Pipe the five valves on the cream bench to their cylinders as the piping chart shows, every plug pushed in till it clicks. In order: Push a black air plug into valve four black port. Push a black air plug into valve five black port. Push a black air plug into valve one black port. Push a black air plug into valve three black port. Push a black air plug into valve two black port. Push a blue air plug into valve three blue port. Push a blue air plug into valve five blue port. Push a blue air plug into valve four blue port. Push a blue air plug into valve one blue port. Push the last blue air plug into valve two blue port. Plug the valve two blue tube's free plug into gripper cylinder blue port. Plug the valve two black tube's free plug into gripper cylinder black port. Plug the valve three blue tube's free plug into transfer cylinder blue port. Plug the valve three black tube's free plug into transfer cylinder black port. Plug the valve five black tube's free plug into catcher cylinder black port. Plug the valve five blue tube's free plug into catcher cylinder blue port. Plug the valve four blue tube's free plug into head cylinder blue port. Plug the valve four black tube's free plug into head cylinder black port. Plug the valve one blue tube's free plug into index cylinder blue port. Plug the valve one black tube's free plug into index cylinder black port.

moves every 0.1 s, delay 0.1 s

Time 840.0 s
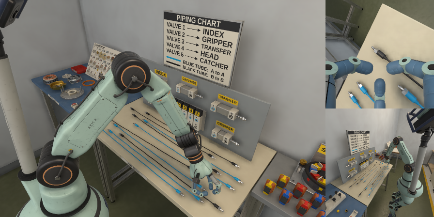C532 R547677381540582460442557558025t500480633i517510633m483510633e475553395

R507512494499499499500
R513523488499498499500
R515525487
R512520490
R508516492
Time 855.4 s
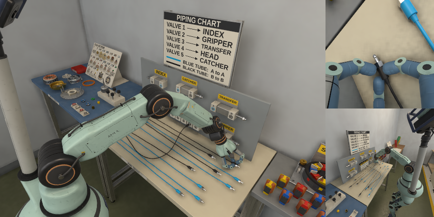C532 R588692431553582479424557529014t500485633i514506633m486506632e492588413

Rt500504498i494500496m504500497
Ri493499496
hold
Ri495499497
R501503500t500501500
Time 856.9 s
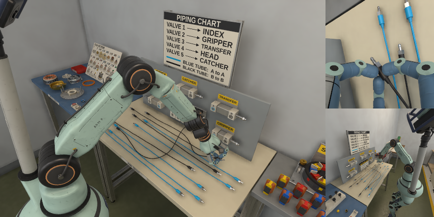C532 R562676425552585497415552499010t500489630i512506632m487506631e476557403

R448494499502481504500
R451495505503481504500
R457497514503481503500
R464498523504481502500
R473500530505481500500
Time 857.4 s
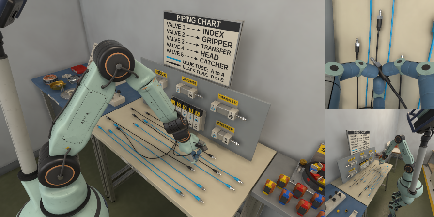C532 R536671427544588517417548471010t500489630i512506632m487506631e462544397

R481501534506481500500
R488501537506482499500t500499500
R492502539507482498500
R496502540507482498500t500500501
R500503540507482497500t500501500
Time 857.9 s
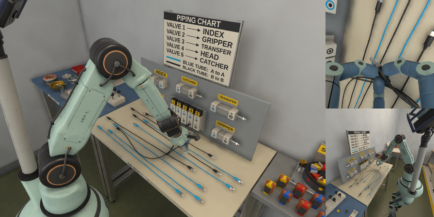C532 R526671446536584540431553450010t500488630i512505632m487506631e461544400

R505504540508482497500
R510505541509482496500
R517507537509484495500
R522508534508486495500
R522508527506490496500
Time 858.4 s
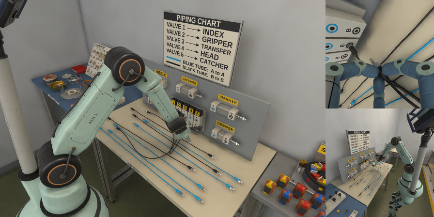C532 R529673467525575561453564439010t500489630i512505632m487506631e470554406

R519507520504494497500
R512504510
R504501503
hold
R500500500501500500500
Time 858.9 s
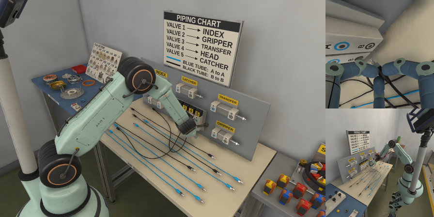C532 R536676477521571568462569439010t500489630i512505632m487506631e477562409

hold
hold
R503500502499507501500i494499496m505498497
R505501504498513502500t500501499i493498495m506498496
R506501505498516503500
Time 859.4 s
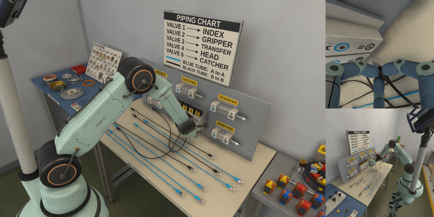C532 R537676477523571567459569440010t500489630i512505632m487506631e476562410

R506501505498515503500
R505500504498510501500
R504500504
R504500504
R504500504501500500500i493499496
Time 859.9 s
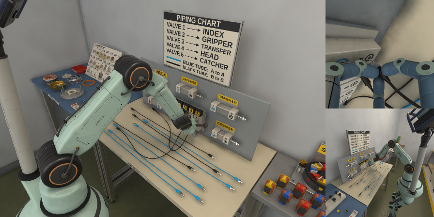C532 R540676479533574559446566448009t500489630i512505632m487506631e474561413

R503500505504501497500
R504500505508502492500t500500501
R504500504510503490500i493498496m507498496
R505500504509504490500
R505499503506502494500t500501500i493496496m507498497
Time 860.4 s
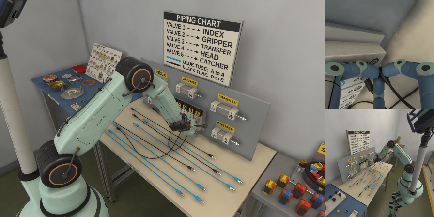C532 R542676481541565565451575456009t500490629i511506632m487506631e475563414

hold
R502500503501500499500t500501500
hold
Rm508497496
R502500502
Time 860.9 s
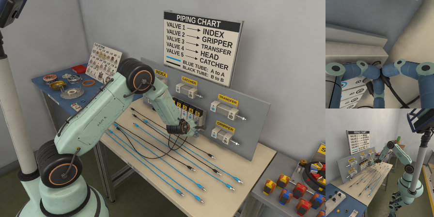C532 R543676481546559567454580461008t500491629i511506632m487506631e476565415

R501500502t500498501i495497497m505499497
R501500501t500494503i501501500m500501500
R500501501503501498500t500491503i504503501m497503501
R499501500507503495500t500490503i505503501m497504501
R495502497510504492500t500490503i504503501m497504501
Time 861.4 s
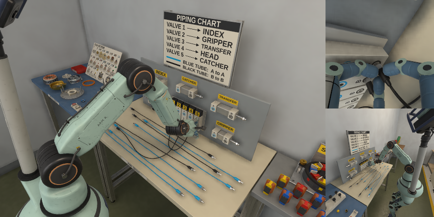C532 R543676481548555568455582465013t500487630i514508632m486507632e476565415

R492504494512505490500t500492503m497504501
R489506492514506490500t500498501
R489505492513506490500t500507500i495497500m503499501
R494503495508504493500
Rt500506499m504497500
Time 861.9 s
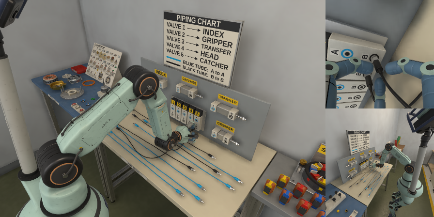C532 R539677478562531572468594487018t500483633i515508633m485509633e479573419

R500501501t500505500i495497500m505497500
R501500502t500504500i495497500m505497500
R502500502t500499500i495497500m505497500
R502501503i499499499m505497499
R505501505t500504498i495497497m504497497
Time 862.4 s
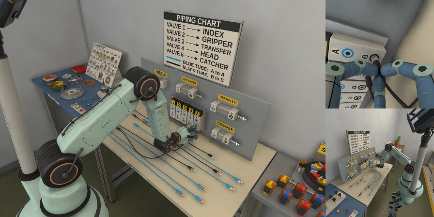C532 R539677478563529572469594489006t500487633i509505633m491505633e480574420

R507500508t500508496i492496494m507496494
R509499510t500506498i494497497m504498497
R511500511
R510501511
hold
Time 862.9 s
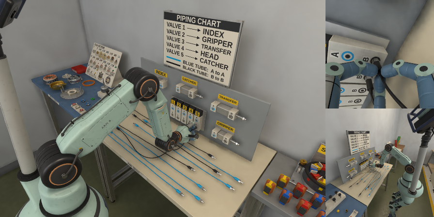C532 R541677479563529572469594489007t500488633i509506632m491506631e480575420

R504501506
R501501502
R501502502
R501502502
hold
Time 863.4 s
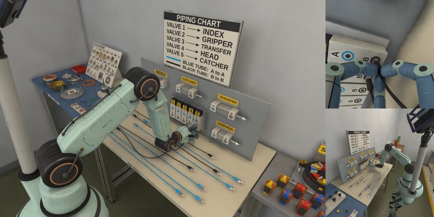C532 R541677479563529572469594489006t500487634i509505632m491505632e480575420

hold
R500501500t500504497i496497497m504498498
R499500498t500499498i501500499m499501499
R498500498t500494499i507504500m493504500
R497499497t500493500i509505500m491505500
R497491497500501503500m491505501
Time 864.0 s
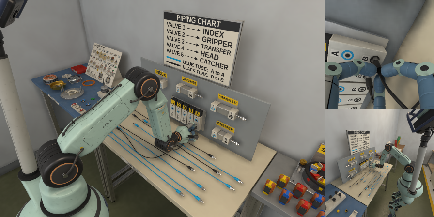C532 R540677479563529572469594489012t500484632i512507632m489506632e480575420

R497484496500501506500t500497500m493504501
R497483495499502511500m495503501
R497485492498504516500
R497487489498506518500m501500500
R497489488497507518500m503499500
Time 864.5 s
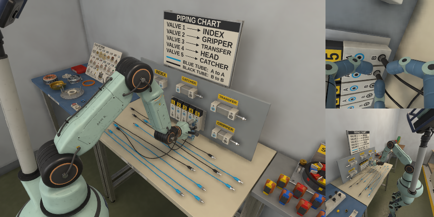C532 R538670475559542569451586490027t500480633i518510633m480511633e474564415

R498492487496508518500
R499494485496508517500
R500496485495509516500
R501497485494511516500
R502498485494512515500
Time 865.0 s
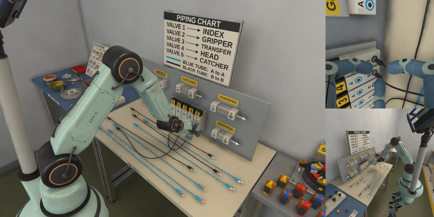C532 R537667467553564556425566494025t500480633i518510633m483510633e467552409

R503499486494513513500
R505500486493513512500
R506500487493514511500
R509500489493515509500
R511501491492516509500
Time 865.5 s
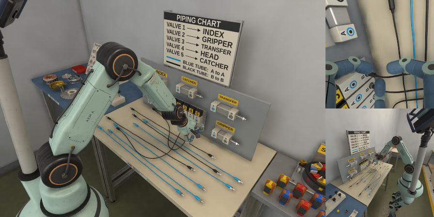C532 R540667459548581535413548508025t500480633i518510633m483510633e463549406

R513502493492517507500
R515502494492517505500
R516502496491517504500
R515503498492517503500
R514504499492517501500
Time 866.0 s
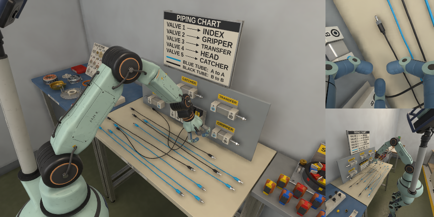C532 R547669455545589507414541529025t500480633i518510633m483510633e466553411

R514506498492518500500
R512508498491518499500
R510509498491517498500
R508510497491517497500
R506512496491517496500
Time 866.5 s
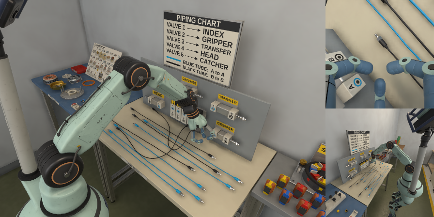C532 R553672453543588479427548549025t500480633i518510633m483510633e472564420

R504515495492514496500
R503517494494511497500
R502511495496507498500
R501504498
hold
